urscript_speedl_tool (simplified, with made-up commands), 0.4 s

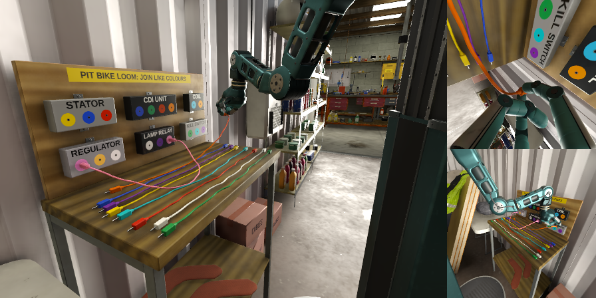R 5 111 981, -36 67 65, -32 -74 59, 21, tips 0 30 105, 9 5 150, -13 8 153. Base. Camera 267, 0 27 96, 100 2 0

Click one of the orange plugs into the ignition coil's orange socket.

speedl(in_tool([0.028, 0.052, -0.033, -0.09, 0.66, -0.66]), a=5)
rq_move(245)
set_thumb([0.000, 0.000, 0.000])
set_index([0.000, 0.000, 0.000])
set_middle([0.000, 0.000, 0.000])
set_base([0.000, 0.000, 0.000])
